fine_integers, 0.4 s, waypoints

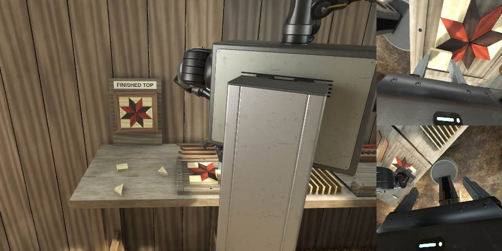R 317 12 453, 0 0 -100, 0 -100 0, 110. L 299 245 70, 0 0 -100, 86 51 0, 48. Base. Camera -673 -91 654, 83 43 -35, 46 -89 2
31739,1151,45252,31413,-13,-19,11000,29944,24541,6963,15573,27251,52,4829,0,0,0

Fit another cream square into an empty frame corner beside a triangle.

31683,1250,45270,31415,-11,-11,11000,29984,23297,6649,15556,27250,48,3880,3,3,-3
